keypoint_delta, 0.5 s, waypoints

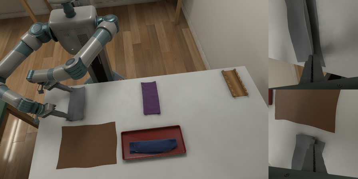R -511 1042 422, 58 81 6, -81 58 -7, 2. L -530 1042 626, 58 81 7, -81 58 -7, 2. Base. Camera 1934, -5 86 51, 100 6 0

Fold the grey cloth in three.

R499502501497502500504497500 L499500501505498499498503499 B500499500
